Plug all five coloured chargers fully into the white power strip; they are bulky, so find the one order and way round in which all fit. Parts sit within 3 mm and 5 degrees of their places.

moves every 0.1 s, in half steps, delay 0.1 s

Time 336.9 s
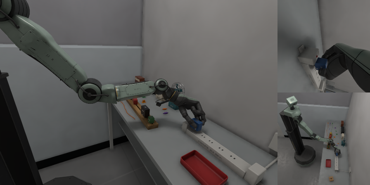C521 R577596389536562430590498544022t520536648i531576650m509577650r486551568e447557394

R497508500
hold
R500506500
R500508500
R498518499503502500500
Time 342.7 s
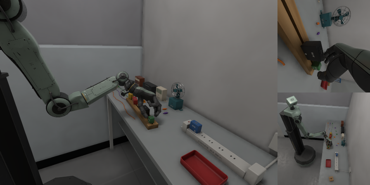C521 R521598411526570434593500537043t519525648i531587650m508587650r487549580e408575392

R500514500t500503500i500495500m500495500
R500506500t500503500i500496500m500495500
R500502500t500503500i500495500m500495500
Rt500504500i500495500m500495500
Rt500504500i500495500m500495500
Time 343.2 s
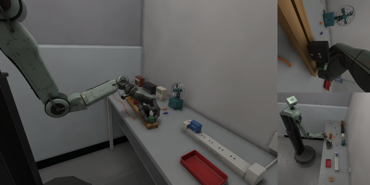C521 R521602411527570434593500537031t520530648i531580650m508579650r487548580e407575392

Rt500504500i500495500m500495500
Rt500505499i499497499m500498499r500500499
Rt501516496i498493498m500494497r500500497
Rt502526492i498489496m499489495r500500496
Rt503527491i498488496m499488495r500500496
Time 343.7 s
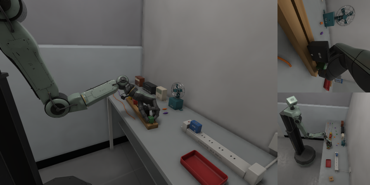C521 R521602411527570434593500537023t520533648i530576650m508576650r487548578e407575392

R500498500t503527491i498486495m499486494r500500496
R500484500r500500497
R500464500r500500497
R500442500m499487495r500501497
R504426498
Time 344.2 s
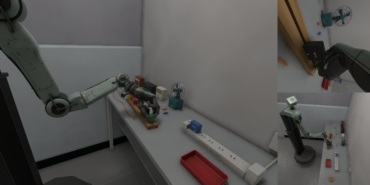C521 R521597411527570434593500538022t520534648i530575650m508575649r487549572e407575392

R527424483500500500500r500501497
R552432467500498500500
R575454455
R588476447500498500500r500501498
R592490443500496500500
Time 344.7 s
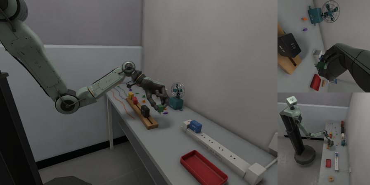C521 R534580404527570434592500539022t520534648i530575650m507575650r487550569e418572395

R593498441
R593500441498496499500
R592500443
R592502443501496498500
R593502444501496498500
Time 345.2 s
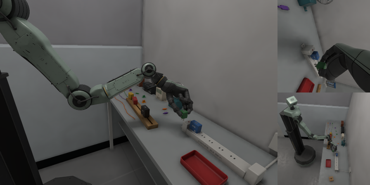C521 R560579388529570434591501541022t520534648i530575650m507575650r487551567e436564392

R592508443501496498500
R588516445501496498500t502527492i499486496r500501500
R575530455501496498500
R557540467501496498500
R533542481500496497500
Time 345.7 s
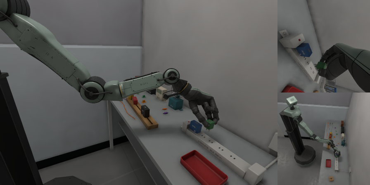C521 R583584373530570436590501543022t519534649i531575650m507575650r487552567e454552387

R515536491
R503528500
R502516501
hold
hold
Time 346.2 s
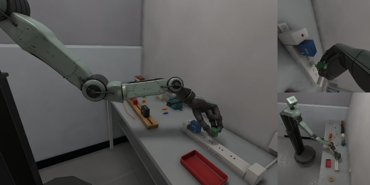C521 R586591371532570436590500544022t519534649i531575650m508575650r487552567e457550385

hold
R500514503502498501500
R502526504
R502524501502500501500
R502516501
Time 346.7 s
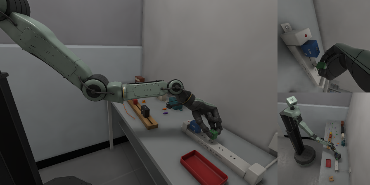C521 R586595372532571437589501545022t519534649i531575650m508575650r487552567e457549385

R500516500501500498500
R497516500501502498500
R497510500501502498500
hold
hold
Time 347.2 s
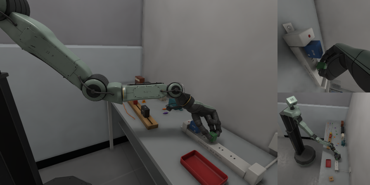C521 R586597372532571437590499544022t518534649i531575650m507575650r487552567e457549385

R498516499500502500500
R498524499501502498500
R496528499501502498500
R496534499503504500500
R497534498503504500500
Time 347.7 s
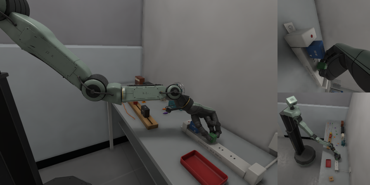C521 R586599372533570437590496543022t516534648i531574650m507576650r487552567e457550385

R494538498t507527491m500486494
R497530498
R495526496500502503500
hold
hold
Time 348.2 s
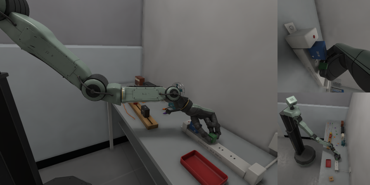C521 R586601372533570437591494541022t514534648i531574650m508576650r487552567e457550386

R498510496498494509500
R500496497497490513500
R501494498
Rt504527491
hold
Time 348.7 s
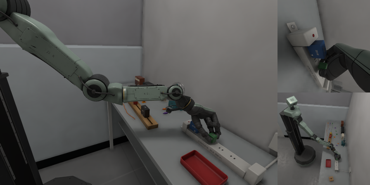C521 R587600372532571437589500545022t517534648i531574650m508575650r487552567e457549385

hold
Rt502521494i498490496m500490496
R498500499t501507499i499496499m500497499
Rt500499500i500501500m499500500
Rm500501500
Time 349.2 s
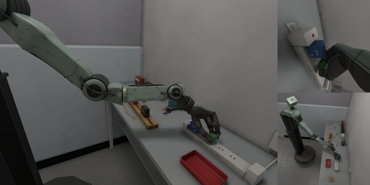C521 R586600372532571437589500545024t517533649i531575650m508576650r487552567e457549385

Ri500501500m500501500
Rt500500499
Rt500498500i500503500m500503500
Rt501494500i500508500m500508500r500499503
R500498500503500500500t502495500r500499506
R501490498512502502500t502498500i500504500m500504500r500499506
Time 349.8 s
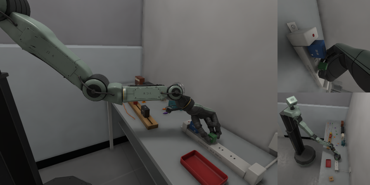C521 R586600372532571437589500545036t518528648i531582650m508583650r487551569e457549385

R502480497520506503500r500499507
R504472495530508504500r500499506
R501472496536508503500r500498505
R501470496536508503500
R505472494535510505500
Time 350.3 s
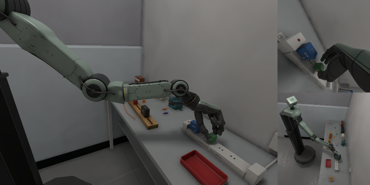C521 R586595372526585455592492539038t519527648i531585650m508585650r487549579e459548381

R512474494535510505500
R517480495537508504500
R521488496537508504500
R525494494533508503500
R522498495529508502500
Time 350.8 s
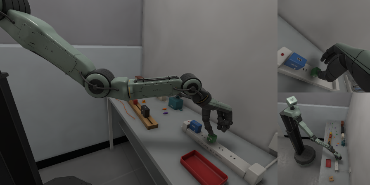C521 R590590372520597484595485527038t519527648i531585650m508585650r487548580e465541375

R515506497524506502500
R507518501
R502526501
R496536502t500500501
R494548501t500499501
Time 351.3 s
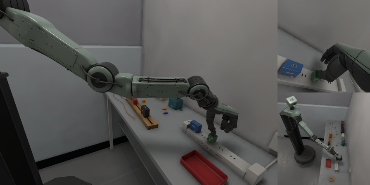C521 R593591372519598497596482521036t519530648i531585650m508585650r487548580e470534371

R495560503
R495568503t501496502
R496568502t501494502
hold
Rt502491503
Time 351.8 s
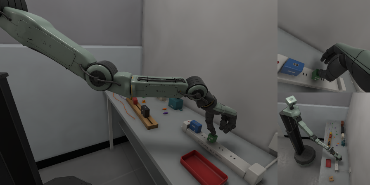C521 R592591372519598497596482521032t518533647i531585650m508585650r487548580e470533371

Rt502490503
R498572503
R495584503t502489504
R493594505t503488504
R495588503t502487503
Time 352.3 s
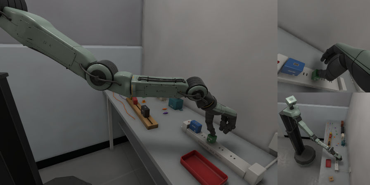C521 R592592372518598497596483521033t518533648i531584650m508585650r487548580e471533371

Rt503486503
Rt504485503
Rt504484503
R496576502t504483503
R499556502t504482502
R500532500
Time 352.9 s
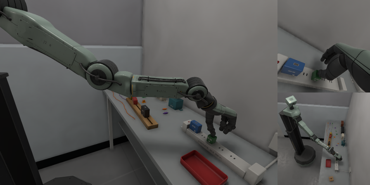C521 R592592372518598497596483521033t519532649i531584650m508585650r487548580e471532371

R501512498t504482502
R498498499t504483502
R496498499t502485501
Rt500493500
Rt499500499
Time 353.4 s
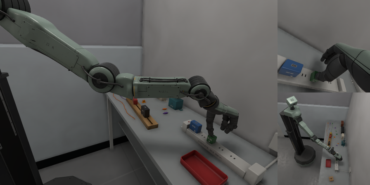C521 R593591372517598497596484521050t523516651i531584650m508585650r487548580e470534371

R502502501t498511499
Rt497513499
Rt498513499
R502498501t499510498i500504500m500503500
R499488504498500499500i500506500m500506500
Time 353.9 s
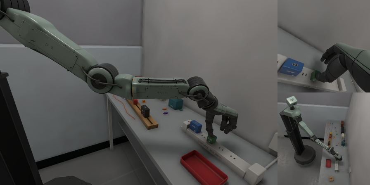C521 R593592372518598497596483521048t520518650i531584650m508585650r487548580e469535371

R496474512496500499500
R479472529492498501500t500501500
R460472547490496500500t500497501
R443478565487496500500
R436488574484496500500t500498500
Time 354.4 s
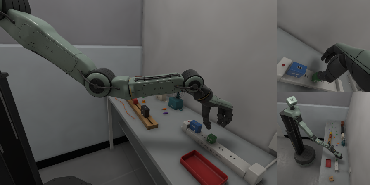C521 R588586378519598492596483524047t519524649i531590650m508591650r487548580e464542375

R432498582484496500500
R431502583484496500500
R431502583484496500500
R429502582483496499500
R429502582483496499500
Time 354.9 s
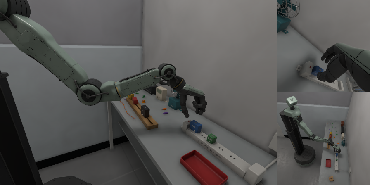C521 R570584398521596479595486529049t519522649i531590650m508591650r487548580e449556387

R430502585484496500500
R431502583484496500500
R431504583484496500500
R429504582484496500500
R429502582484496498500
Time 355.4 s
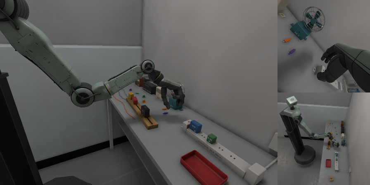C521 R551584420523591466593489534049t519522649i531590650m508591650r487548580e435563398

R432502582484496498500
R432502582484496500500
R431502580486496499500
R431502580484494498500
R431504580484496498500
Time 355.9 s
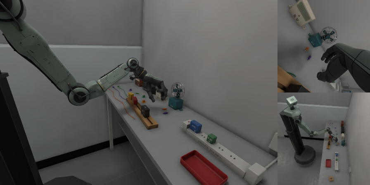C521 R532584442527584454592492539049t519522649i531590650m508591650r487548580e425566407

R431504580486496499500
R431502580486496499500
R431502580484496498500
R431502580484496498500
R429502582485496496500
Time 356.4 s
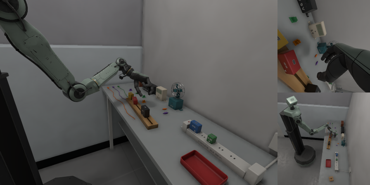C521 R513584463532576443590496544049t519522649i531590650m508591650r487548580e417566417

R431504580485496496500
R432504579486496499500
R440506572487496497500
R449510561490496497500
R461514543491498498500
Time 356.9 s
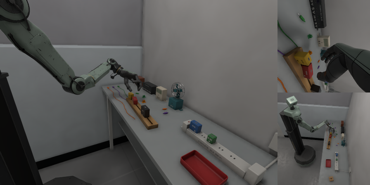C521 R495585485537566434588499548049t519522649i531590650m508591650r487548580e411561430

R473514530496498499500
R486516517497498500500
R494512508
hold
R500502500500500500500
